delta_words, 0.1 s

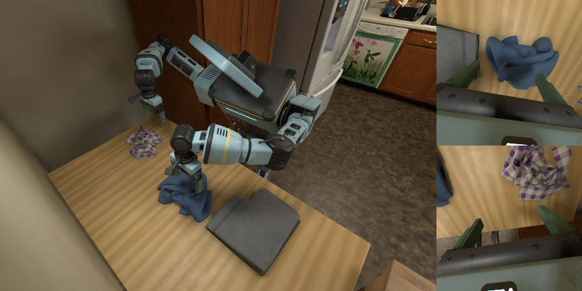R -325 632 876, 0 100 0, -79 0 61, 110. L -129 660 501, -5 100 -4, -76 -1 65, 110. Base. Camera 1644, -1 69 72, 100 2 0

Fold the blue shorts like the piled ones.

R right 0 L left 28 down 6 near 31 tipnear 2 cw 1 tipleft 1 B500500500
